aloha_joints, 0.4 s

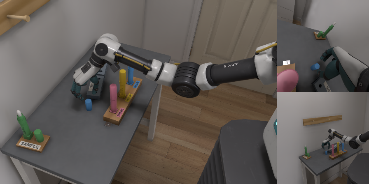R joints 42 21 65 42 -79 -43, 611 -347 90, -1 0 -100, 82 57 -1, 40, tips 15 19 124, 24 74 126, 7 74 125, -10 40 66, -22 40 59. Torso joints 343. Base. Camera 377 353 833, 3 -71 -71, -99 -10 5
[0.736, 0.374, 1.132, 0.730, -1.382, -0.747, 0.41, 0.015, 0.019, 0.124, 0.024, 0.074, 0.126, 0.007, 0.074, 0.125, -0.010, 0.040, 0.066, -0.022, 0.040, 0.059, 0.343, 0.000, 0.000, 0.000]

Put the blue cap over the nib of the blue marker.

[0.731, 0.373, 1.115, 0.737, -1.357, -0.763, 0.41, 0.015, 0.020, 0.124, 0.023, 0.073, 0.126, 0.007, 0.074, 0.125, -0.010, 0.040, 0.066, -0.021, 0.040, 0.058, 0.343, 0.000, 0.000, 0.000]
